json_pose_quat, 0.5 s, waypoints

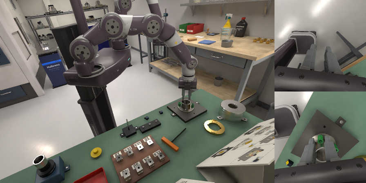R 510 22 914, 2 1 -100, 100 -1 2, 24. L 296 388 1059, -1 0 -100, 99 -17 0, 24. Base. Camera 475 -687 1420, -31 78 -54, 95 29 -12
{"right": {"position": [0.510, 0.022, 0.914], "rotation": [0.003, 0.709, 0.705, 0.008], "gripper": 0.024}, "left": {"position": [0.296, 0.388, 1.059], "rotation": [0.001, -0.764, -0.645, 0.003], "gripper": 0.024}, "base": [0.000, 0.000, 0.000]}

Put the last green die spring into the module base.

{"right": {"position": [0.487, -0.026, 0.982], "rotation": [0.057, 0.721, 0.677, 0.134], "gripper": 0.032}, "left": {"position": [0.295, 0.388, 1.059], "rotation": [0.001, -0.764, -0.645, 0.002]}}
